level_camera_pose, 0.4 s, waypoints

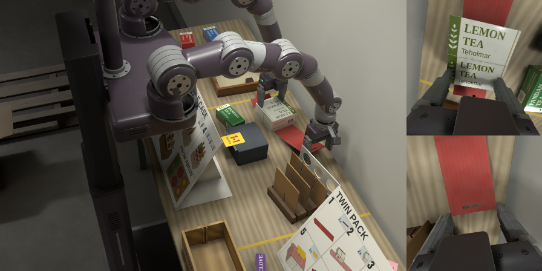R 380 1253 1171, 1 100 0, 89 -1 45, 84. L 248 1249 1428, 0 100 0, -89 0 -46, 82. Base. Camera 1316, 0 71 70, 100 0 0
R595813543501600500589499545084 L562812607500600500411500454082 B500500500

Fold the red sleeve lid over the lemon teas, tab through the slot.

R587789560500600500589500545081 L562813607500600500411500454082
